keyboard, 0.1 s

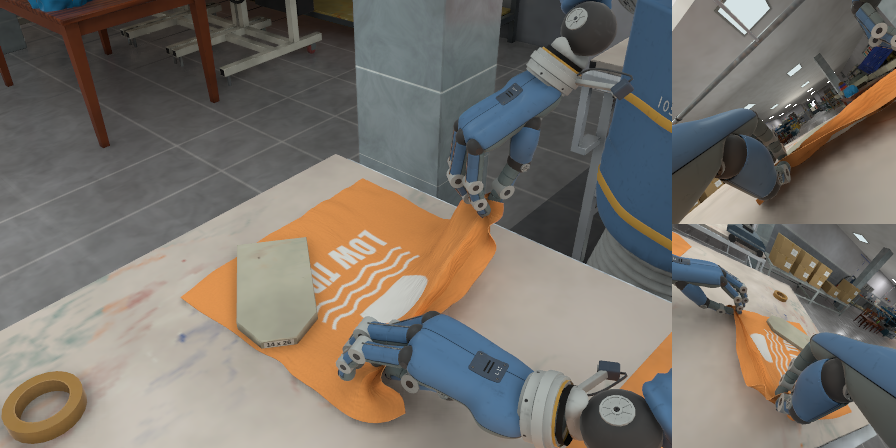R 238 620 932, 0 100 0, -99 0 -17, 0, tips 28 73 196, 37 93 200, 7 88 198, -22 83 193. L 46 709 610, -54 76 35, 64 65 -42, 11, tips 35 -89 186, 37 -114 200, 7 -138 199, -22 -139 194. Camera 737, -3 58 82, 100 6 0

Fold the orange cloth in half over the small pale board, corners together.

L> x4
